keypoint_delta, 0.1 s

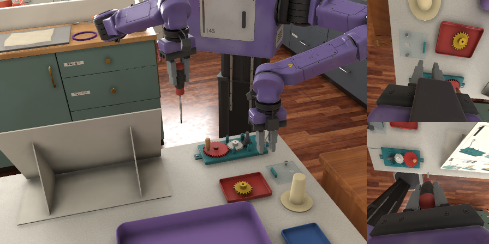R -39 461 992, -1 100 0, -88 -1 -47, 30. L 204 646 885, 1 100 -7, -98 -1 -18, 25. Base. Camera 730, -3 52 85, 100 6 0

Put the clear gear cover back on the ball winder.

R500500500492500495509500504 L521512466499502514498501518 B500500500
